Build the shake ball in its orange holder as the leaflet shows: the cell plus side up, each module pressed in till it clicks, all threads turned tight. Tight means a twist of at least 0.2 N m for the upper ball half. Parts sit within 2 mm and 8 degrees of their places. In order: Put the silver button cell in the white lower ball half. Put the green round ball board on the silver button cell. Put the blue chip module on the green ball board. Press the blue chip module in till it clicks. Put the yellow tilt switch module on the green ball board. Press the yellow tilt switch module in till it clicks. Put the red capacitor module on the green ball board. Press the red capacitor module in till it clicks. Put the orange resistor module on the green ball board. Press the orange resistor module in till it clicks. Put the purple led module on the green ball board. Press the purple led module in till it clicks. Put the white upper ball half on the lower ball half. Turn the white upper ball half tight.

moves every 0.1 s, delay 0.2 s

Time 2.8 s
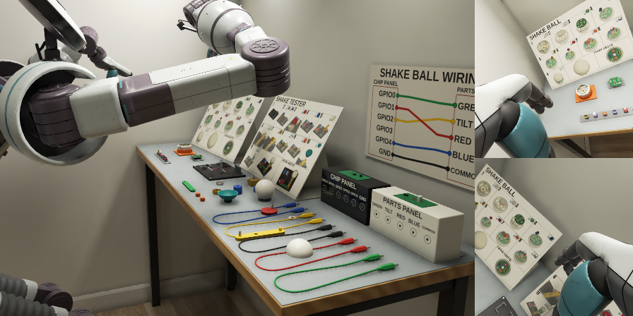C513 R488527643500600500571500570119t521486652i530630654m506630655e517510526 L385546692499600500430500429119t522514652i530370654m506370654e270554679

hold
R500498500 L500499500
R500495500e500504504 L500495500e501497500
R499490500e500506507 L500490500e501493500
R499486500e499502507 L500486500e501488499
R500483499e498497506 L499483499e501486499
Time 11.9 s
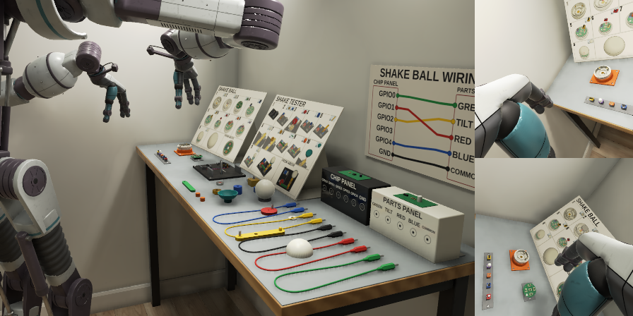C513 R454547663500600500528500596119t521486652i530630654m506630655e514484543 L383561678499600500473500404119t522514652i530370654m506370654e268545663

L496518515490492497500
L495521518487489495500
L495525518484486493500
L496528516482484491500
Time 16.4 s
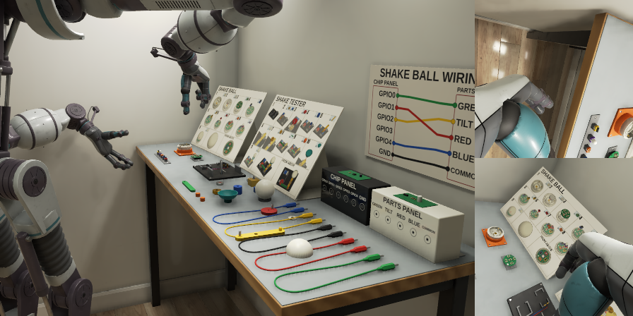C513 R467550634500600501557500582046t522507653i524593637m509555593e511460518 L385598698594511467502403474119t522514652i530370654m506370654e269576615

Rt502511484
Rt502511483
Rt500507495i500498499 L500500500
Rt499497503i500500499
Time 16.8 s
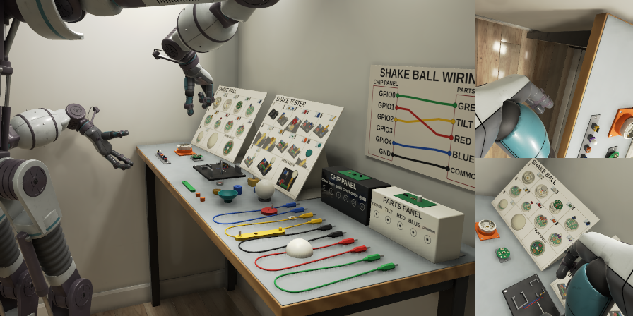C513 R468550633500600500558500582032t523520642i525591635m509555593e511460518 L386599699594511467502403474119t522514652i530370654m506370654e269576615

R500508499500502500500t501500497i500501500
R501518498500504500500t500501498i500499500
R503528495500505500500t501507498i501494499m500500497
R505535490500507500500t500501497i500501500m499500500
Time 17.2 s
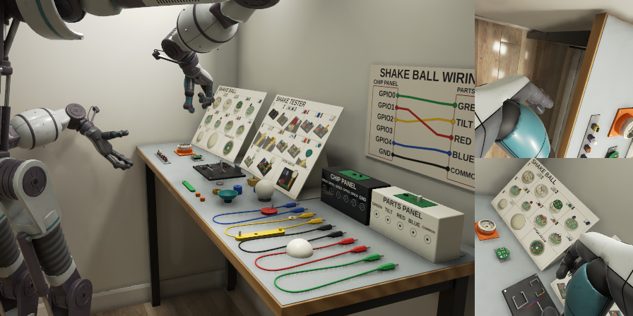C513 R468554633500600500560500580028t524523636i525590635m509555593e512462519 L385599699594511467502403474119t522514652i530370654m506370654e269576615

R508539482500508500500t501501496m500500501
R511539474500509500500t500499497i499504501
R515534467500509500500
R517529463500509500500
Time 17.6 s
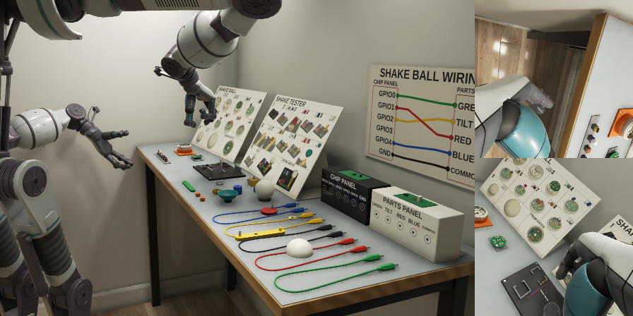C513 R471570625499600500569501572026t524526633i525591635m509555593e512465520 L386599699594511467502403474119t522514652i530370654m506370654e269576615

R517526461500510500500
R517525460500510500500
R516526464500509499500
R514528469500508499500
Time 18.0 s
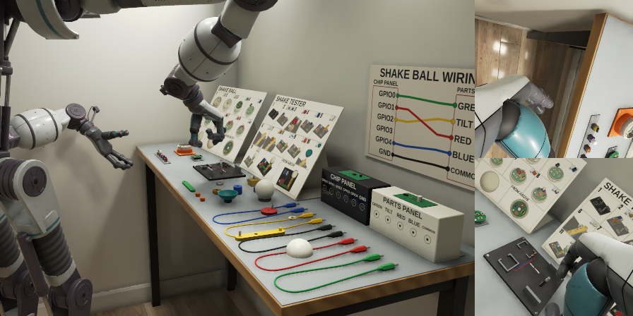C513 R479583608499600500579500562027t524526633i525591635m509555593e511458516 L385598699594511467502403474119t522514652i530370654m506370654e269576615

R510529478499506500500
R506528487499504500500
R503524494
R502518498500501500500
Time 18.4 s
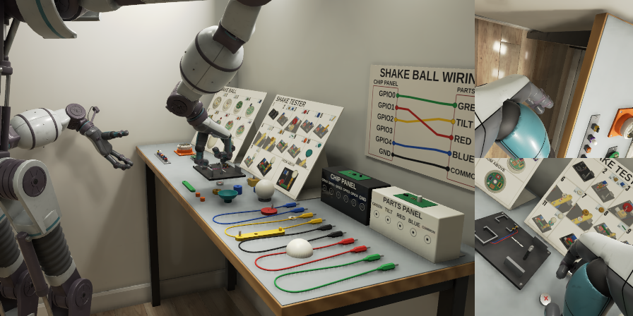C513 R483593599500600500584500555027t524526633i525591635m509555593e511461516 L385598699594511467502403474119t522514652i530370654m506370654e269576615

R500511499
R500505499
hold
R499501500
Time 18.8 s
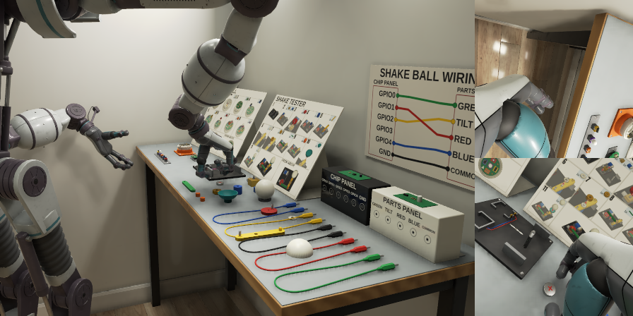C513 R484600597499600500585500553027t524526633i525591635m509555593e512465518 L386598699594511467502403474119t522514652i530370654m506370654e269576615

hold
hold
hold
R505503504
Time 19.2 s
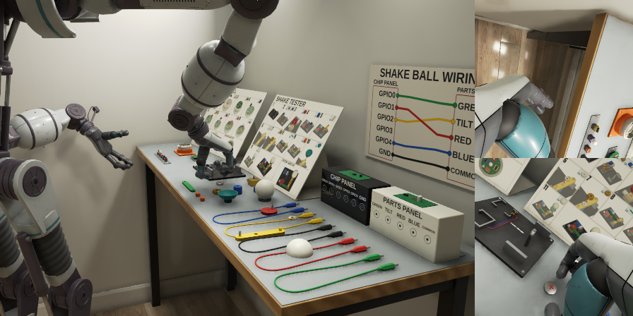C513 R484601597500600500585500553027t524526633i525591635m509555593e512466518 L385599699594511467502403474119t522514652i530370654m506370654e269576615

R509506506
R508506506500500499500
R506505504
R503504502
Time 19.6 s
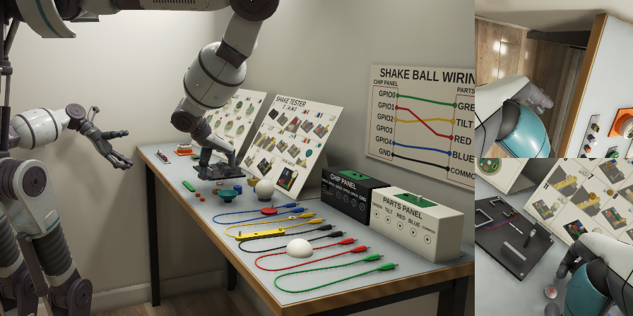C513 R486603599500600500585500553027t524526633i525591635m509555593e512467519 L386599699594511467502403474119t522514652i530370654m506370654e269576615

hold
R500501500
hold
hold
hold
